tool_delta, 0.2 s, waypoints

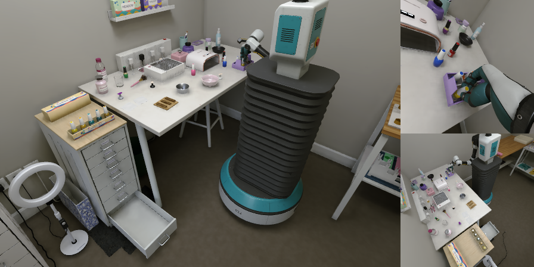R 311 639 1656, -3 100 9, -21 -10 97, 9, tips 15 32 124, 24 57 126, 7 55 125, -10 43 56, -22 42 51. Base. Camera 1456, 1 62 78, 100 -1 0

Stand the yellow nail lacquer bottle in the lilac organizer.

R500500500500500500491t502514495i497488496m499494497r500499500l500500500 B500500500
